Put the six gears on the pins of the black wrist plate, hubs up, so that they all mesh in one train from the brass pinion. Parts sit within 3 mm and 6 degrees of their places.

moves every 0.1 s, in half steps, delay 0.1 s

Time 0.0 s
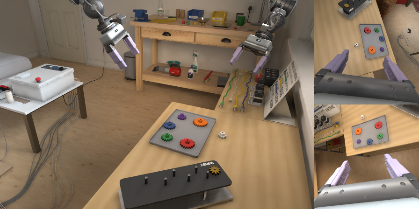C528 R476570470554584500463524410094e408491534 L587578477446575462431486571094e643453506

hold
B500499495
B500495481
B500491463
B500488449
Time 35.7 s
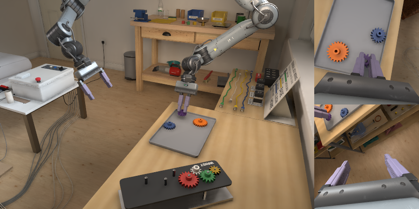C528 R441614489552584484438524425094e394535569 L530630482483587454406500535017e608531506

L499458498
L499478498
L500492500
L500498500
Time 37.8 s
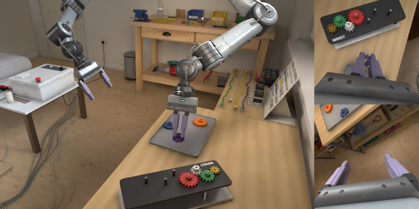C528 R441614489552584484438524425094e394536569 L519614407489587452403500523017e593533480

L484490392500496500500
L486496411
L489504432
L495510458
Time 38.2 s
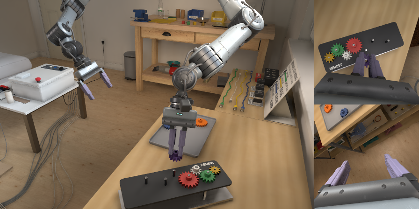C528 R441614489552584484438524425094e394535569 L516612386490587452402500520017e578536470

L497512479
L499512494
L501508497
hold
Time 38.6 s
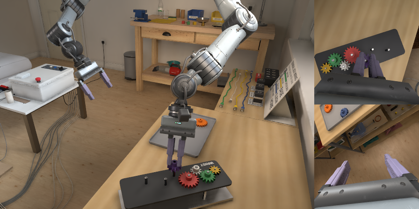C528 R441614489552584484438524425094e394535569 L515615377490587452402500520017e573536467

hold
hold
L499502503
L499506503
L501510502
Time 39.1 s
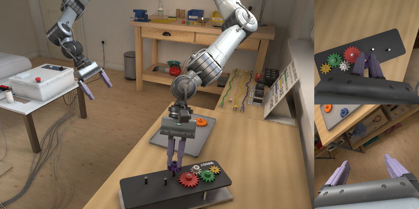C528 R441614489552584484438524425094e394535569 L515616377490587452402500520017e573536467

L500510500
L499510498
L500512500e494508505
L500512500
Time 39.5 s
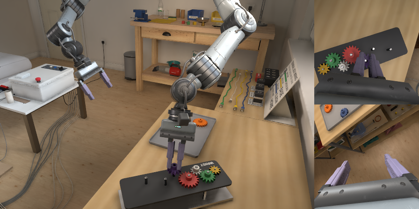C528 R441614489552584484438524425094e394535569 L515618377490587452402500520017e572537467

L500512500
L500510500
L500510500
L500512500
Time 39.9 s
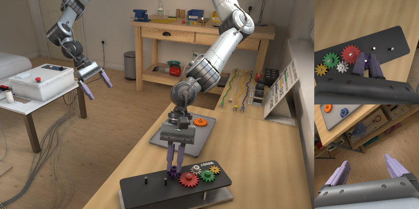C528 R441614489552584484438524425094e394535569 L515621377490587452402500520017e571538468

L500512500
L500510500500500500510
L500506500
hold
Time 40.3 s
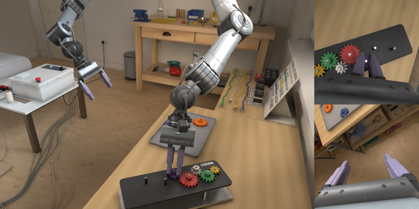C528 R441614489552584484438524425094e394535569 L515623377490587452402500520017e569538468

hold
hold
hold
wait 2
L500490500
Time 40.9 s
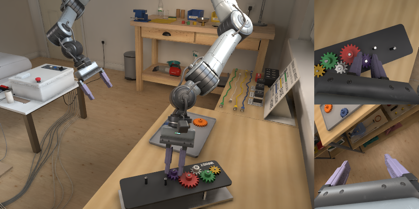C528 R441614489552584484438524425094e394535569 L515623377490587452402500520027e569538468

L500476504
L501464521
L502462546
L502476579
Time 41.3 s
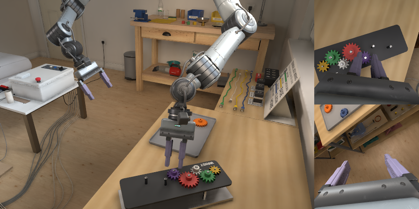C528 R441613488552584484438524425094e394535569 L515617381490587451402500520027e573537468

L501496604500502500500e562500546
L501510617e559500549
L500514620500502500500e557494546
L501516617498504501500e552488539
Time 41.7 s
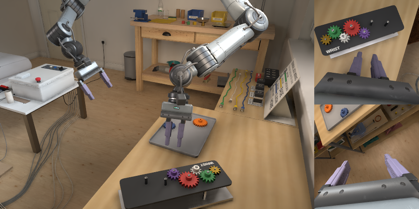C528 R441614489552584484438524425094e394535569 L515616404490587451402500521027e586537477

L500516615498504501500
L501516617500504500500
L501514617500504500500
L501514617
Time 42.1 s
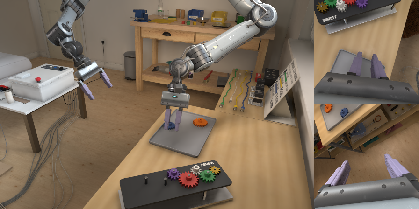C528 R441614489552584484438524425094e394535569 L515619430488586451403500524027e597533485

L502516615500504500500
L500518606
L501518590498502501500e501510515
L501522571498502501500
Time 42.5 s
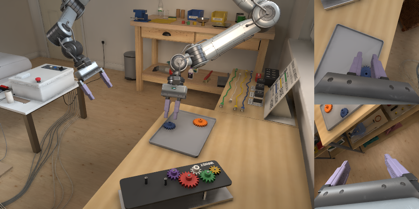C528 R441614489552584484438524425094e394535569 L515623454487586451404500527027e601530487

L500526551498504501500
L498522528
L499518512
hold
